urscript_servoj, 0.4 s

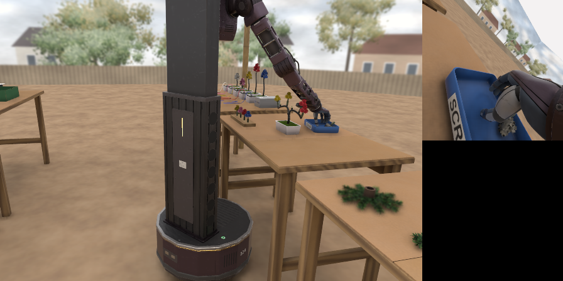R joints 19 28 -21 39 36 -4 2, 521 -373 748, 25 -8 -96, 95 -16 26, 39, tips 12 14 104, 18 65 105, 3 66 105, -11 66 102, -23 68 91. Torso joints 803. Base. Camera -1098 -934 1119, 74 61 -29, 64 -77 2
servoj([0.3332, 0.4857, -0.3706, 0.6777, 0.6197, -0.0646, 0.0276])
rq_move(131)
set_thumb([0.012, 0.014, 0.104])
set_index([0.018, 0.065, 0.105])
set_middle([0.003, 0.066, 0.105])
set_ring([-0.011, 0.066, 0.102])
set_little([-0.023, 0.068, 0.091])
set_torso([0.803])
set_base([0.000, 0.000, 0.0000])

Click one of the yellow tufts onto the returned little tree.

servoj([0.1783, 0.4489, -0.0779, 1.0353, 0.4249, -0.3226, 0.0339])
rq_move(118)
set_thumb([0.012, 0.012, 0.104])
set_index([0.018, 0.067, 0.105])
set_middle([0.003, 0.068, 0.105])
set_ring([-0.011, 0.068, 0.102])
set_little([-0.023, 0.069, 0.091])
